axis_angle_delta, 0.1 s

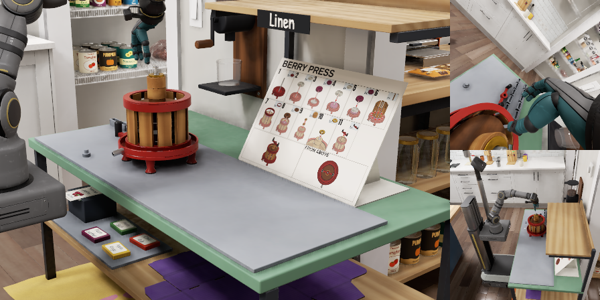R 489 96 277, 3 -1 -100, 17 99 -1, 54, tips 12 6 105, 18 73 105, 3 73 106. Base. Camera -350 -1392 558, 57 77 -30, 80 -60 0

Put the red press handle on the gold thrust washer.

position: 0.0 0.0 0.0; thumb: 0.0 0.0 0.0; index: 0.0 0.0 0.0; middle: 0.0 0.1 0.0
base: 0.0 3.0 0.1
